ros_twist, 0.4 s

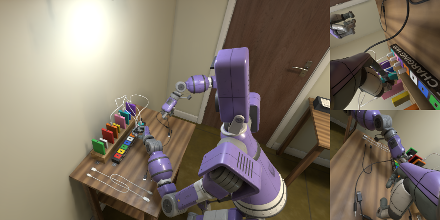R 459 -266 119, 1 4 -100, 34 94 4, 16, tips 17 25 106, 17 69 108, 7 43 74, -10 41 65. L 596 -63 113, 95 -2 -30, 3 100 5, 0, tips 20 -42 123, 23 -59 126, 3 -49 123, -10 -44 55. Base. Camera 175 666 1049, 24 -71 -66, -92 -38 8

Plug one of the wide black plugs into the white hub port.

right_twist: {linear: {x: 0.000, y: 0.000, z: 0.000}, angular: {x: 0.00, y: 0.00, z: 0.00}}
right_gripper: {position: 0.016}
right_thumb: {thumb_x: 0.000, thumb_y: 0.000, thumb_z: 0.000}
right_index: {index_x: 0.000, index_y: 0.000, index_z: 0.000}
right_middle: {middle_x: 0.000, middle_y: 0.000, middle_z: 0.000}
right_ring: {ring_x: 0.000, ring_y: 0.000, ring_z: 0.000}
left_twist: {linear: {x: 0.048, y: -0.005, z: -0.088}, angular: {x: -0.08, y: 0.09, z: 0.07}}
left_gripper: {position: 0.000}
left_thumb: {thumb_x: 0.000, thumb_y: 0.000, thumb_z: 0.000}
left_index: {index_x: 0.000, index_y: 0.000, index_z: 0.000}
left_middle: {middle_x: 0.000, middle_y: 0.000, middle_z: 0.000}
left_ring: {ring_x: 0.000, ring_y: 0.000, ring_z: 0.000}
cmd_vel: {linear: {x: 0.000, y: 0.000}, angular: {z: 0.000}}
